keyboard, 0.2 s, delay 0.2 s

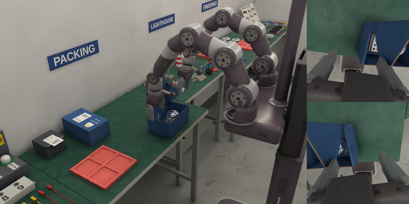R 150 733 1529, -17 98 -9, 51 16 84, 94. L -9 735 1272, 1 98 18, 52 -16 84, 94. Base. Camera 911, -2 47 88, 100 3 0

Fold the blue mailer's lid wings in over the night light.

R> a10 s7 L> d2 w12
